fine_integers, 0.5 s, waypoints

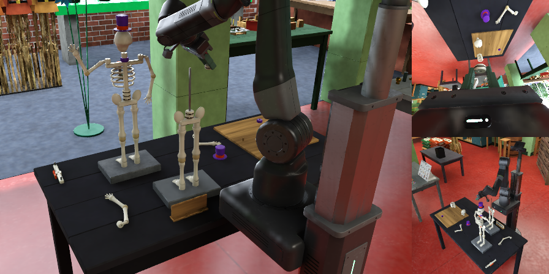R 476 -39 427, 7 -65 -76, 100 3 7, 27. Base. Camera -631 731 814, 74 -51 -44, -56 -83 3
47646,-3853,42734,17772,17925,-5904,2662,0,0,0

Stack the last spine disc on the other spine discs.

39346,9171,48575,16683,19748,-5650,0,-1,6,0
